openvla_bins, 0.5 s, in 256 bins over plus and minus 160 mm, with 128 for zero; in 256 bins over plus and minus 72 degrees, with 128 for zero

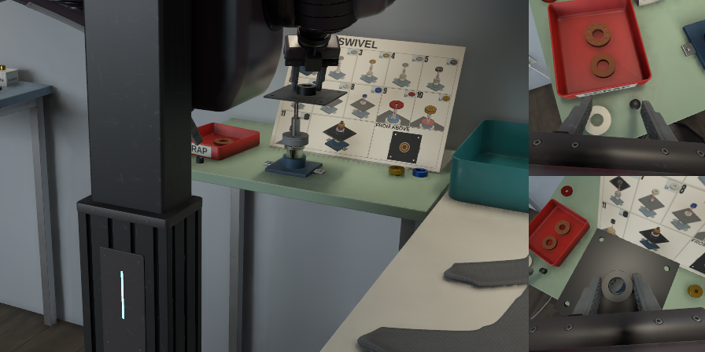R 91 -198 1742, -7 64 76, 100 -1 9, 42. L -176 -93 1842, 38 71 59, 65 26 -72, 66. Base. Camera 560, 3 -95 -32

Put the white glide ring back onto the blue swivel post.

113 130 140 128 128 128 74 104 132 137 128 126 127 154 128 128 128
